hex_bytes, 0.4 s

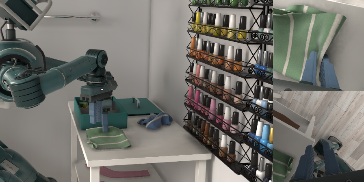R -130 401 1435, 0 100 0, -53 0 -85, 18. L -119 525 1734, 5 97 -23, -20 24 95, 9. Base. Camera 1273, 0 20 98, 100 -2 0

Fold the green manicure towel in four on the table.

800800800800800800D648029518A28198017FDF3C800800800
